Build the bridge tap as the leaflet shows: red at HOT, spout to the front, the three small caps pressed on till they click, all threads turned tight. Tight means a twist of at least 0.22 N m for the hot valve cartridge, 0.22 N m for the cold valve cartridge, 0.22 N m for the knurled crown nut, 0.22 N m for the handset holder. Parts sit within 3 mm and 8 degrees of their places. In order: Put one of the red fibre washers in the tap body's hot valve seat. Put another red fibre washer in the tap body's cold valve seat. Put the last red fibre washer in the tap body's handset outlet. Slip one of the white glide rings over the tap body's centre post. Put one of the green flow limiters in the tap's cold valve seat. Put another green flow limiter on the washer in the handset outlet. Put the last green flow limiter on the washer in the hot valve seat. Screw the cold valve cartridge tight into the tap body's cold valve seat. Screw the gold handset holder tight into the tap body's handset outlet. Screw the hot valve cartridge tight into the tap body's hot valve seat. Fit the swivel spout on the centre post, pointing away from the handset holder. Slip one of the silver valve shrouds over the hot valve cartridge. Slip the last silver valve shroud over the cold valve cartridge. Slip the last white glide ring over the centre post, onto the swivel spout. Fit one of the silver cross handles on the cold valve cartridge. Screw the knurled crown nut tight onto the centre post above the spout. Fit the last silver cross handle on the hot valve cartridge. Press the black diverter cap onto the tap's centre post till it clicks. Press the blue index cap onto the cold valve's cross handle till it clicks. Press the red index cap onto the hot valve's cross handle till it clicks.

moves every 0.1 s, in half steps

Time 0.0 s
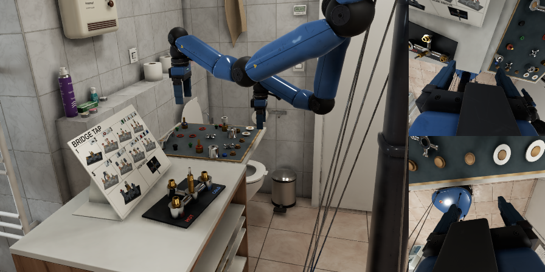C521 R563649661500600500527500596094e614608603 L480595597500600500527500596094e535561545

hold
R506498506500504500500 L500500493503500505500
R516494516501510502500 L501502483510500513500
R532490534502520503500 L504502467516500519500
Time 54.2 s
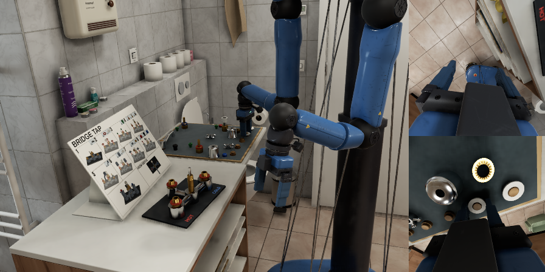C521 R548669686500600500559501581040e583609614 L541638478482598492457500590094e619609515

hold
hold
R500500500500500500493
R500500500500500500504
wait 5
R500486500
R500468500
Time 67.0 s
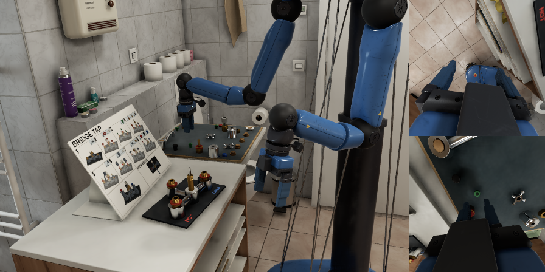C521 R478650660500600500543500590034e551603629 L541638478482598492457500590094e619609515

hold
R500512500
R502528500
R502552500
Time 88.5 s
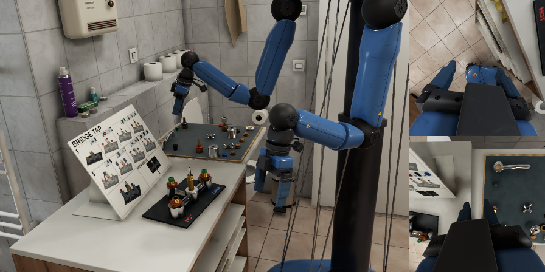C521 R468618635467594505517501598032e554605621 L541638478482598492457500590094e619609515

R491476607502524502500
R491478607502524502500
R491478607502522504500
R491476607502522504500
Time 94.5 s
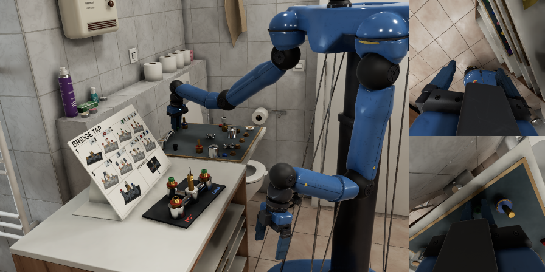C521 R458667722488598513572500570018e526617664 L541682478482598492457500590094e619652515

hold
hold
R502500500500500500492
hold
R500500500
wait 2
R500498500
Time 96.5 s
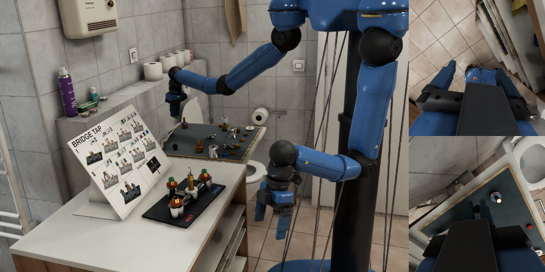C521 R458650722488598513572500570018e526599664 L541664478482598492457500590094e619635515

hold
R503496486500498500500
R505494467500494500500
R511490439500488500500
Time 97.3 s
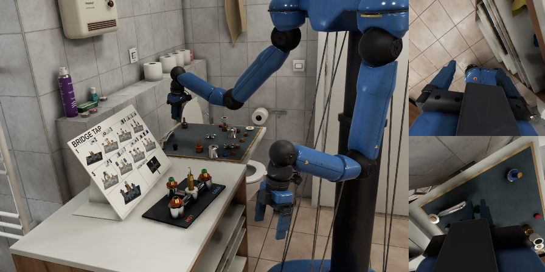C521 R461646699485598511559500580018e533614650 L541664478482598491457500590094e619635515

R513484394502478504500
R511484397505478510500
R511484397507480515500
R511484395508478517500
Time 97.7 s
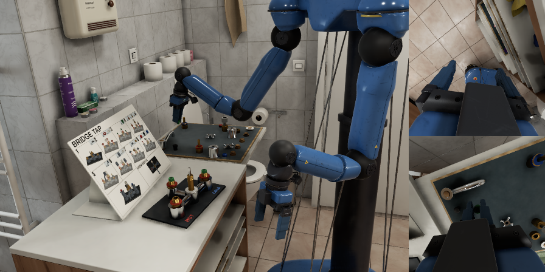C521 R464642676476596513546500589018e541623637 L540664478482598491457500590094e619635515

R511482395505478516500
R509482395503478514500
R507484395503478512500
R507484393503478510500
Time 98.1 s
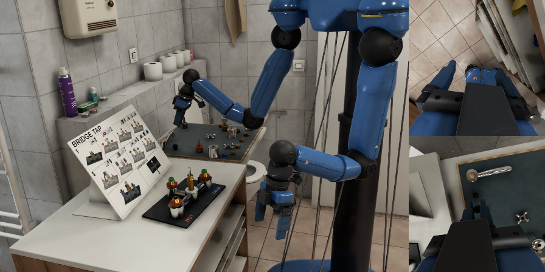C521 R466639653464592512531500595018e550629626 L541664478482598491457500590094e619635515

R507484393501478508500
R507482393499478508500
R505482393499478510500
R505482393499478508500
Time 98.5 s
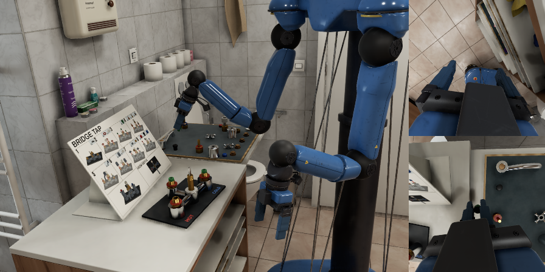C521 R467635629456590506515500599018e556632619 L541664478482598491457500590094e619635515

R507484391497478506500
R505484391497478506500
R503482393497478506500
R503482393496476504500
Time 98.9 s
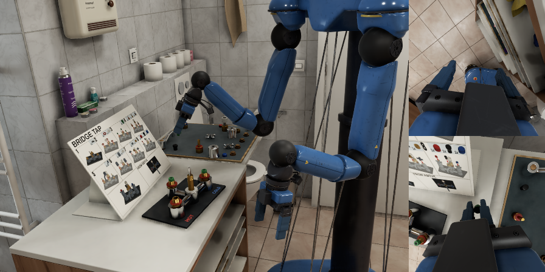C521 R469631606451587497498502600018e557632614 L541664478482598491457500590094e619635515

R505482391496476502500
R505482391498478500500
R505482391498478500500
R503482391498478500500
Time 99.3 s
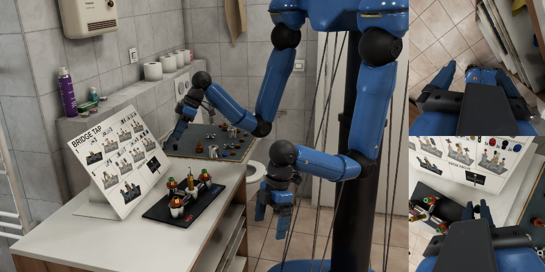C521 R470627582452587488481503598018e553630607 L541664478482598491457500590094e619635515

R503484393498478498500
R501482394498476498500
R501482394498476500500
R501482394500478500500
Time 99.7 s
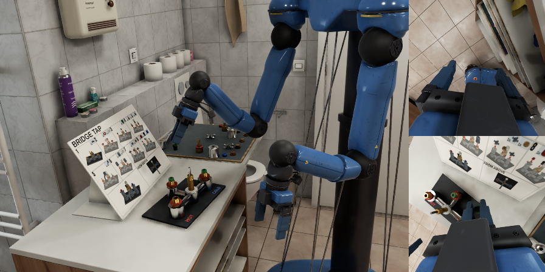C521 R470624558455587479464504593018e548627598 L541664478482598491457500590094e619635515

R501482394500478500500
R501480394502476498500
R501482394504478496500
R499482396506478495500
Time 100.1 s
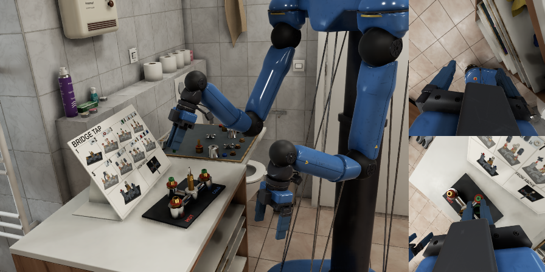C521 R470620534461588474449503586018e541620586 L541664478482598491457500590094e619635515

R499484398507478493500
R501486402509478489500
R502488409511480487500
R503496423517482482500
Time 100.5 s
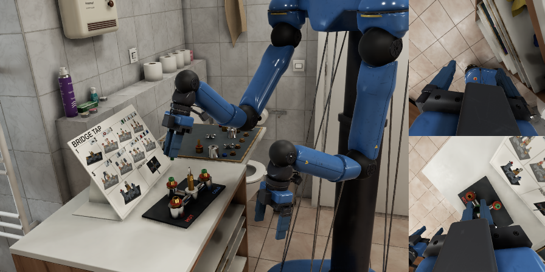C521 R470617512472593475436501577018e534608572 L541664478482598491457500590094e619635515

R505504441520486480500
R503512464519492482500
R504518480513494487500
R501512494507496493500
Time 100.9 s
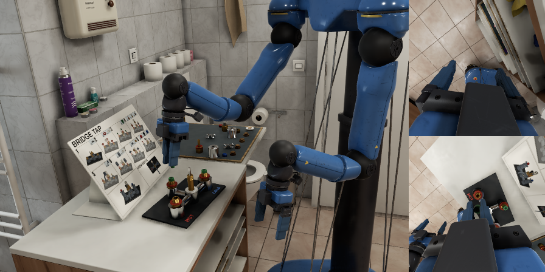C521 R471620503486598487430500572018e529596563 L541664478482598492457500590094e619635515

R500502500502500498500
hold
hold
hold
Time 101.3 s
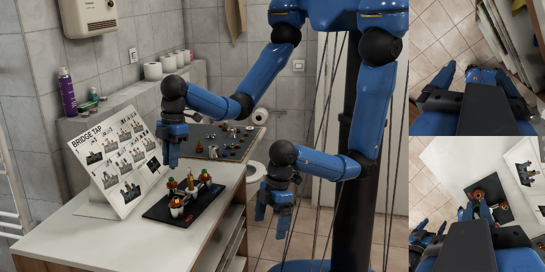C521 R471620503487598488430500572018e529595562 L541664478482598492457500590094e619635515

R500510500e500510500 L500510500e500510500
R500526500e500526500 L500526500e500526500
R500542502e500540500 L500540500e502538500
R500550500e502544502 L500548500e502542502
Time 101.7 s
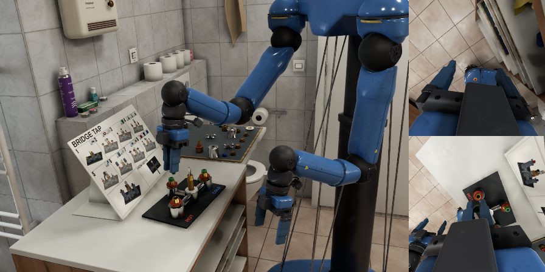C521 R471626503487598488430500572018e529600562 L541670478482598492457500590094e619640515

R500548500e500542500 L500548500e502542502
R500540500e500540500 L500542500e502540500
R500536500e500538500 L502538500e500540500
R502530500e498536498 L502530502e498540500
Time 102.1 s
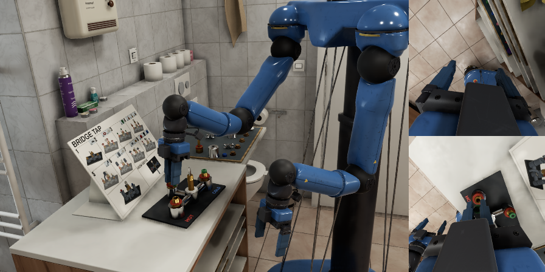C521 R471636503487598488430500572018e529610563 L541680478482598492457500590094e619649515

R502516500e498524496 L500516502e496530498
R500502500
hold
hold
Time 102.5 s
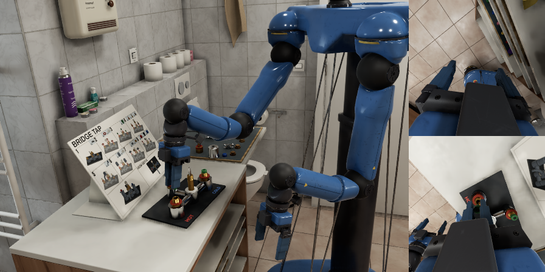C521 R471637503487598488430500572018e529613562 L540682478482598492457500590094e619652515

hold
R500514502
R500526500
R498532500
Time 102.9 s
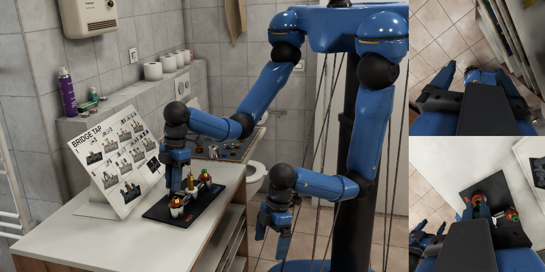C521 R471640503487598488430500572018e530614563 L541682478482598492457500590094e619652515

R498530500
R500526502
R502522502
R502516500
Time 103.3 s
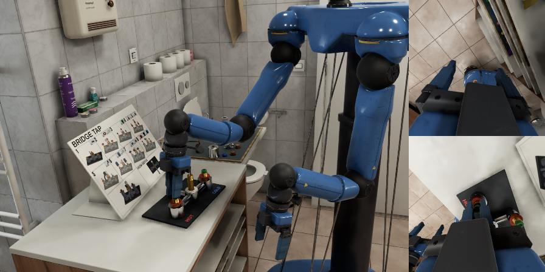C521 R471646503487598487430500572018e531616564 L541682478482598492457500590094e619652515

R502514500
hold
hold
R500502500502500498513
